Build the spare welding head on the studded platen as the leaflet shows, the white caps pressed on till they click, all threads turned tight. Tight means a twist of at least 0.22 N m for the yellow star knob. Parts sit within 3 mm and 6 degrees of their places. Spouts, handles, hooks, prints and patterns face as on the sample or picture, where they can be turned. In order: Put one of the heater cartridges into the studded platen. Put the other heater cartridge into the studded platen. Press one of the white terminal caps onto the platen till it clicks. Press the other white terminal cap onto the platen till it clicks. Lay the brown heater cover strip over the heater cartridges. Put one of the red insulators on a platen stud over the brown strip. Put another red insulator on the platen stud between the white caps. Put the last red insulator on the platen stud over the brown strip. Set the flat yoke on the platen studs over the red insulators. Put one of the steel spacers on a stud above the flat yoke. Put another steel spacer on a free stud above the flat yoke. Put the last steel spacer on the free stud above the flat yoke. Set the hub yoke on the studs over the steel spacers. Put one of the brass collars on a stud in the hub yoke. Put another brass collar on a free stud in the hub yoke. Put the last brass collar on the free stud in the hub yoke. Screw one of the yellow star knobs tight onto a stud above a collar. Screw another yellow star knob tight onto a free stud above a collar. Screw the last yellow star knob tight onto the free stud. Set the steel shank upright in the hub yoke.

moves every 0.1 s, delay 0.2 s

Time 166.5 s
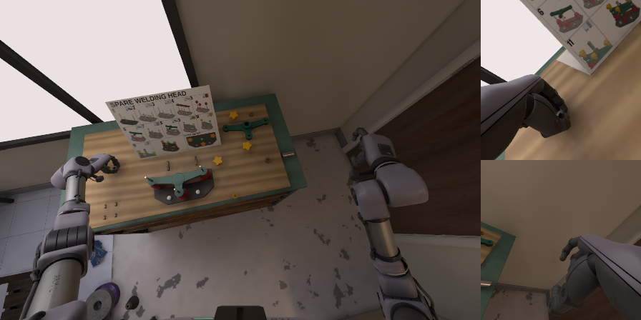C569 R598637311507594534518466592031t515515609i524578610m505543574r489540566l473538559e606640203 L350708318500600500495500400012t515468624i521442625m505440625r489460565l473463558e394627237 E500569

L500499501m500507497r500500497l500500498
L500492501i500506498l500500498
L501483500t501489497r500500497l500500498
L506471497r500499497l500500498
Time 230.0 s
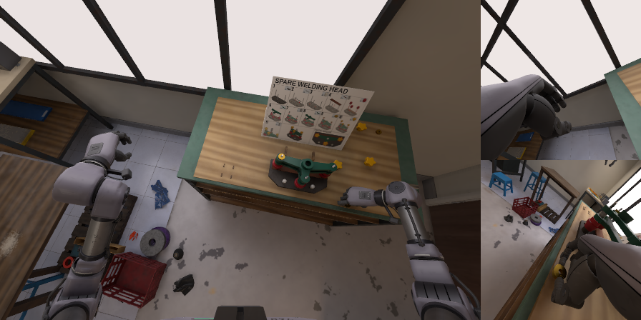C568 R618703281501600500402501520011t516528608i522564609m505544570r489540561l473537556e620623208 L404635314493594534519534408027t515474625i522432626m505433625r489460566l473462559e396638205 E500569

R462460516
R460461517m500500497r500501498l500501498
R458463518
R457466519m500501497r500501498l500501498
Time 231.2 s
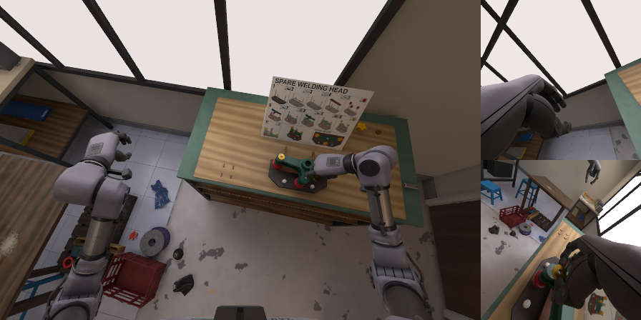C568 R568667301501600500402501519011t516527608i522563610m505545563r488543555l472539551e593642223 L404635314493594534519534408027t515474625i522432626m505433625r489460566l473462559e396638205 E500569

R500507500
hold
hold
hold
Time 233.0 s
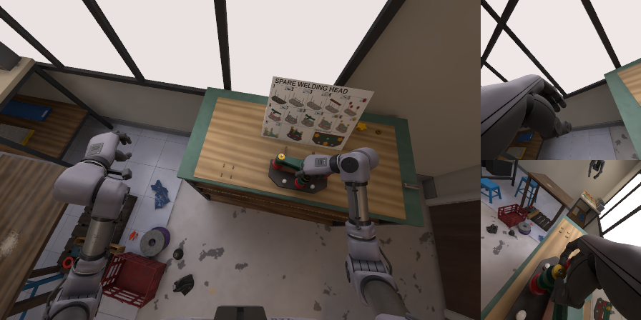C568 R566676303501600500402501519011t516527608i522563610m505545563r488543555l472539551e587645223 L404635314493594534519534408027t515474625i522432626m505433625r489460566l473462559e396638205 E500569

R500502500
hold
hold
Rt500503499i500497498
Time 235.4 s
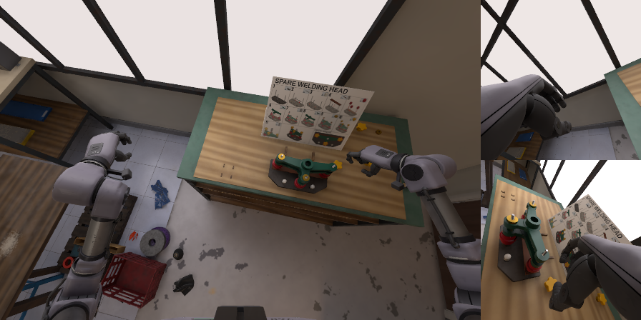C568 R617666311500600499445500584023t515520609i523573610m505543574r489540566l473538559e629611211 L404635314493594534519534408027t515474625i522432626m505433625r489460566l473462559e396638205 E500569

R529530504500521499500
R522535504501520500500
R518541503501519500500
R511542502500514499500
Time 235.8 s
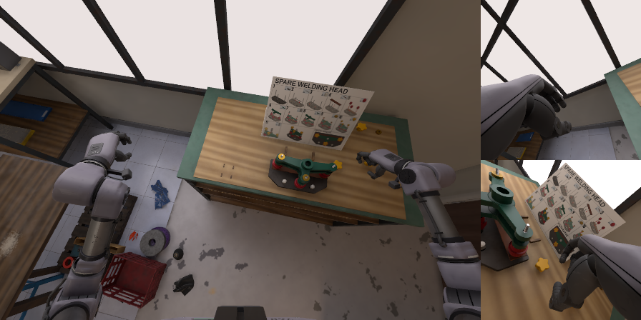C568 R629678313500600500472500596023t515520609i523573610m505543574r489540566l473538559e624618211 L404635314493594534519534408027t515474625i522432626m505433625r489460566l473462559e396638205 E500569

R505538501500509499500
R501522500
R500508500500501499500
hold
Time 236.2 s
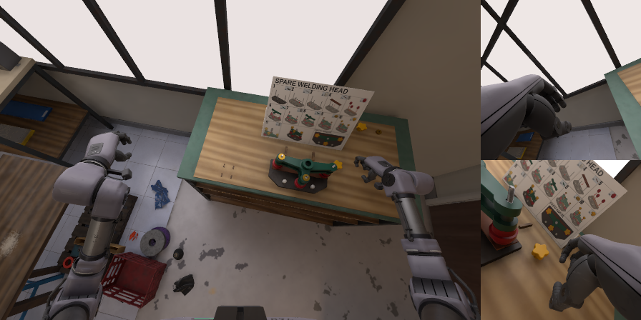C568 R633692313500600500486500599023t515520609i523573610m505543574r489540566l473538559e615628213 L404635314493594534519534408027t515474625i522432626m505433625r489460566l473462559e396638205 E500569

hold
hold
hold
B501497502
B505488506
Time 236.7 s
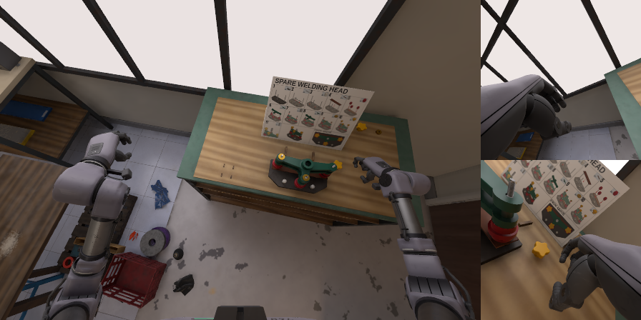C568 R633692313501600500486501599023t515520609i523573610m505543574r489540566l473538559e615628213 L404635314493594534519534408027t515474625i522432626m505433625r489460566l473462559e396638205 E500569

B510476513
B516463519
B521452525
B524445529
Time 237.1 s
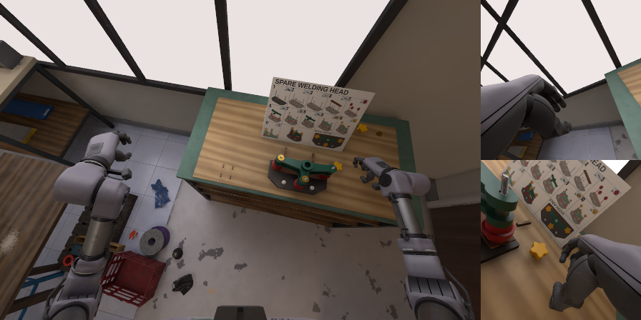C569 R631696310501600500485500599023t515520609i523573610m505543574r489540566l473538559e617632212 L403638309493594533520534408027t515474625i522432626m505433625r489460566l473462559e398641201 E500569

B527440533
B528438534
B527440532
B524446529
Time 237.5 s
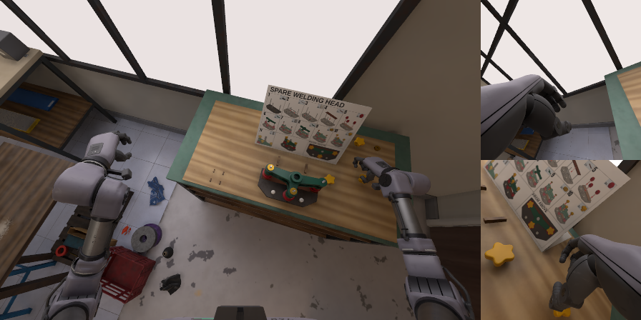C568 R636693318501600500484501599023t515520609i523573610m505543574r489540566l473538559e624628221 L408635314492594533521534408027t515474625i522432626m505433625r489460566l473462559e405638206 E500569

B521454525
B515465519
B510476513
B505489507
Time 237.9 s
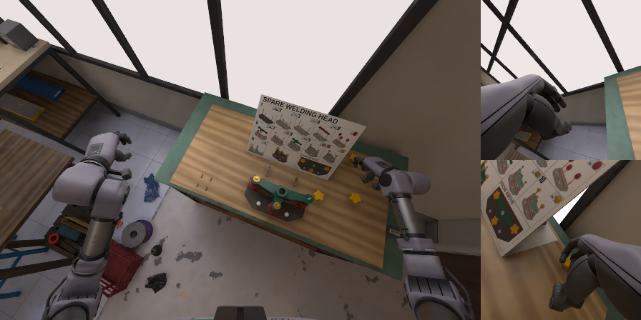C569 R635691314501600500485501599023t515520609i523573610m505543574r489540566l473538559e619627215 L407634313493594534520534408027t515474625i522432626m505433625r489460566l473462559e401637204 E500569

hold
hold
hold
hold
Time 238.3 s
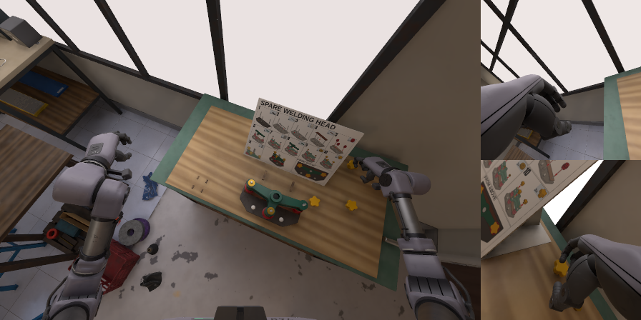C568 R636696315500600499486501599023t515520609i523573610m505543574r489540566l473538559e618632215 L407639316493594534519534408027t515474625i522432626m505433625r489460566l473462559e400642207 E500569

hold
hold
R504494500500502500500
R510488501500504500500
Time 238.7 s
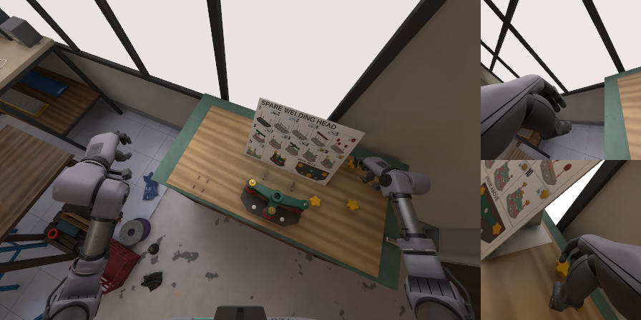C568 R636696315501600500486500599023t515520609i523573610m505543574r489540566l473538559e619632215 L408639316493594534519534408027t515474625i522432626m505433625r489460566l473462559e400642207 E500569

R521490503500509500500
R528497504500513500500
R532505504500516500500
R533510503500517500500
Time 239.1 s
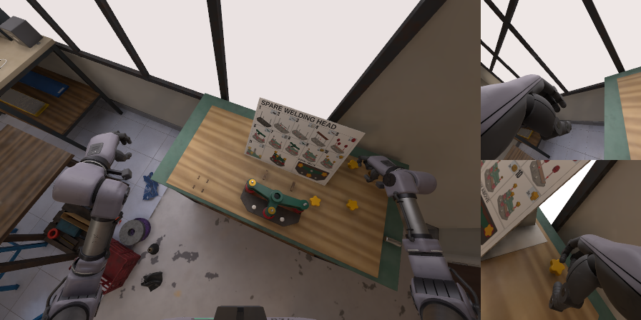C568 R642693316500600499495501600023t515520609i523573610m505543574r489540566l473538559e621630217 L408639316493594534519534408027t515474625i522432626m505433625r489460566l473462559e400642207 E500569

R533513504500518500500
R531516504500518500500
R529519504501518499500
R526522503501516499500
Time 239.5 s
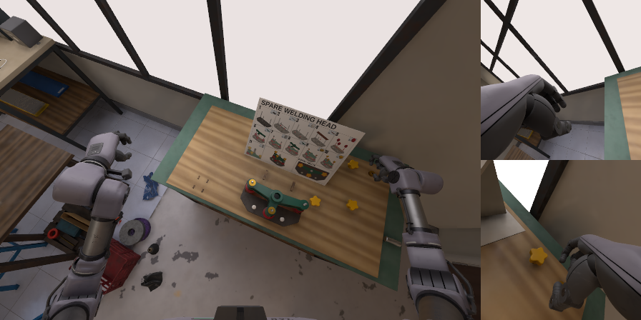C568 R656697318499600499519501598023t515520609i523573610m505543574r489540566l473538559e618631223 L408639316493594534519534408027t515474625i522432626m505433625r489460566l473462559e400642207 E500569

R519523502500512499500
R510521502500506499500
R504514501
hold
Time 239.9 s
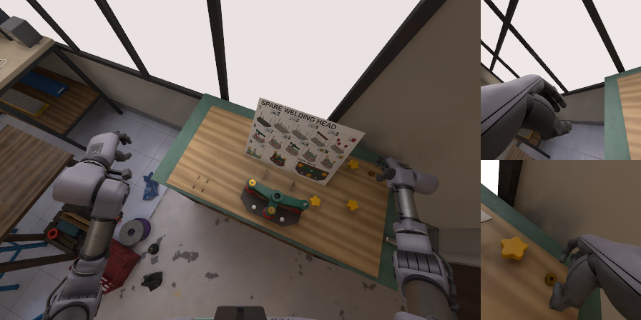C568 R665705319499600500538500593023t515520609i523573610m505543574r489540566l473538559e613633232 L408639316493594534519534408027t515474625i522432626m505433625r489460566l473462559e400642207 E500569

hold
hold
hold
hold
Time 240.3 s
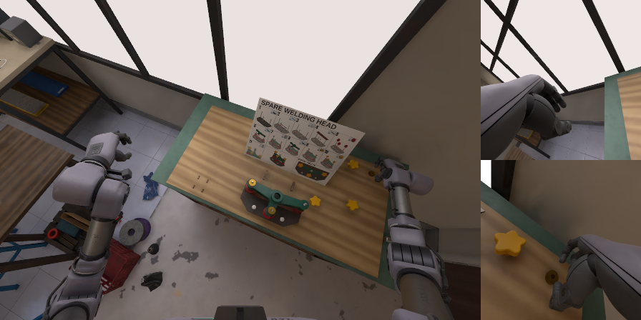C568 R666708319500600500538500592023t515520609i523573610m505543574r489540566l473538559e613633234 L408639316493594534519534408027t515474625i522432626m505433625r489460566l473462559e400642207 E500569

R499500499
hold
R499500499
hold
hold
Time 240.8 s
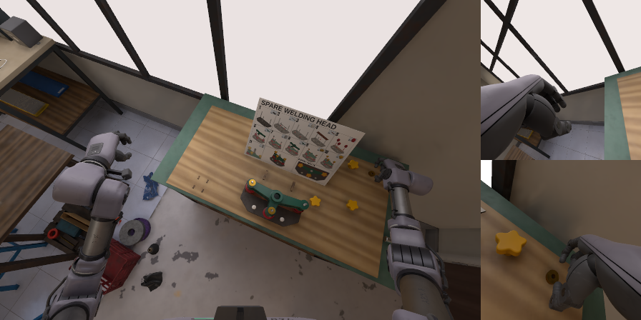C568 R665708319500600500538500592023t515520609i523573610m505543574r489540566l473538559e613634233 L408639316493594534519534408027t515474625i522432626m505433625r489460566l473462559e400642207 E500569

R500504500
R500509499
R499515499500501501500
R499518500
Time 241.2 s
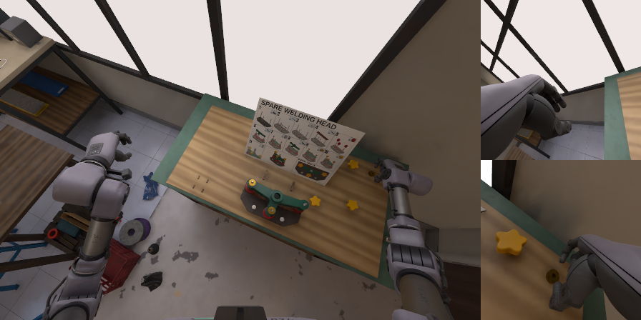C568 R665709319500600500538500592023t515520609i523573610m505543574r489540566l473538559e612634234 L408639316493594534519534408027t515474625i522432626m505433625r489460566l473462559e400642207 E500569

R500515500
R501509500t500502500i500498500
R501504500t500505500i499495500
R500503500
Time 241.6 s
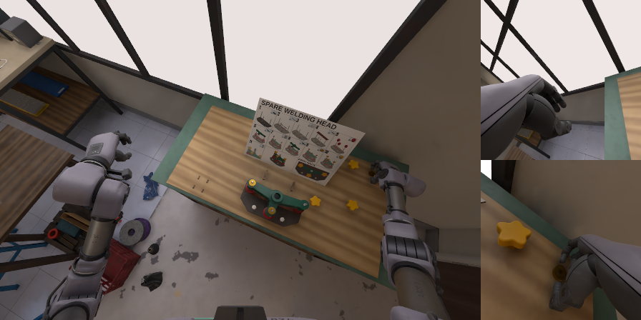C568 R665715319499600500539500592022t515520609i523572610m505543574r489540566l473538559e610634239 L408639316493594534519534408027t515474625i522432626m505433625r489460566l473462559e400642207 E500569

Ri499495500
Ri499495500
Rt500502500i499495500
Rt500502500i499495500
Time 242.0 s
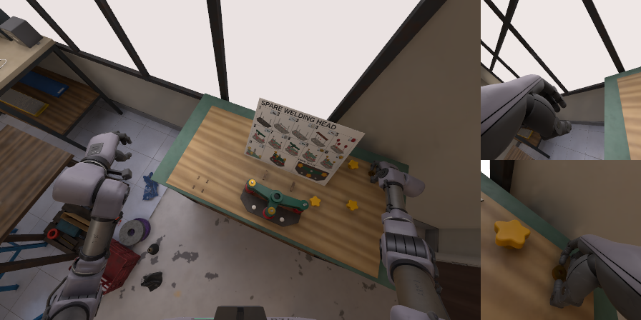C568 R665715319500600500539500592015t515524608i523567610m505543574r489540566l473538559e609633240 L408639316493594534519534408027t515474625i522432626m505433625r489460566l473462559e400642207 E500569

Rt500503500i500495500
Rt500504500i500499500
Rt500501499i500499499
Rt501503499i500496498m500500498r500500498l500500498
R499501498t501505498i500493497m500500497r500500497
R498494498m500500497l500500497
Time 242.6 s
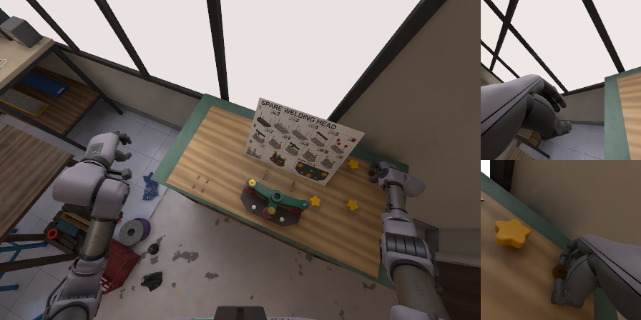C568 R665715319500600500539500592012t515526608i522564609m505543574r489540566l473538559e609633240 L408639316493594534519534408027t515474625i522432626m505433625r489460566l473462559e400642207 E500569

R495486497500499500500t500506499i499493498m500500497r500500497
R483477493500496500500m500500497r500500497l500500498
R470471487500492500500m500500497l500500498
R460471483500486500500m500500497r500500497l500500498
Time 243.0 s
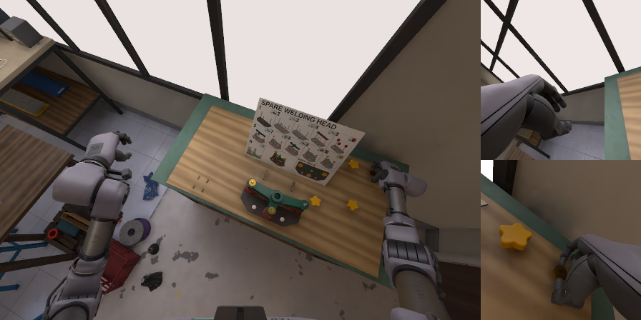C568 R663710318500600500537500593011t515526608i522562610m505543570r489540562l473538556e612635231 L408639316493594534519534408027t515474625i522432626m505433625r489460566l473462559e400642207 E500569

R458474483500482500500
R458476484500479501500m500500497r500501497l500501498
R460478484500479502500
R462479485500479501500t502506498m500500497r500501498l500501498
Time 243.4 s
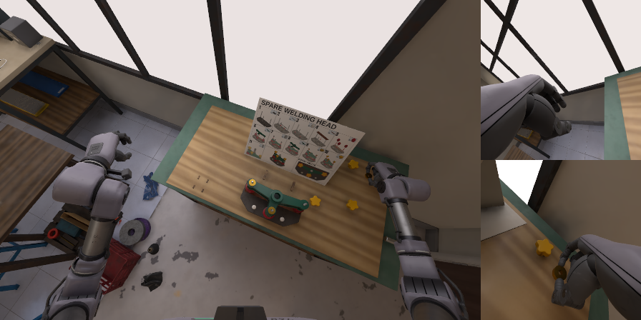C568 R646699311501600500515500599011t515526608i522562610m505543567r489540559l473538554e619632211 L408639316493594534519534408027t515474625i522432626m505433625r489460566l473462559e400642207 E500569

R461479485500479501500
R460480484500478501500
R461481484499479501500m500501499r500501499l500501499
R460480484499478501500
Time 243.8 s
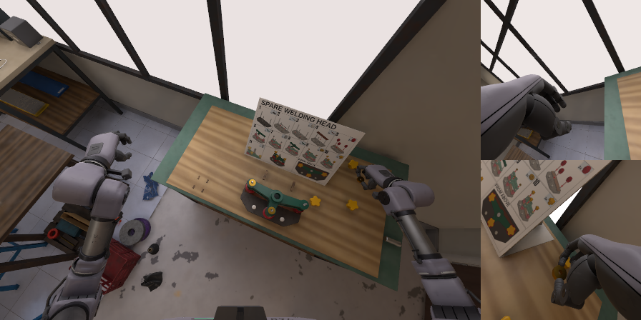C568 R630691304500600500486500599011t516526608i522562610m505543564r488541557l473539552e627623202 L408639316493594534519534408027t515474625i522432626m505433625r489460566l473462559e400642207 E500569

R460480485500478501500
R460481485500479501500
R460482484500479501500
R459483484500479501500
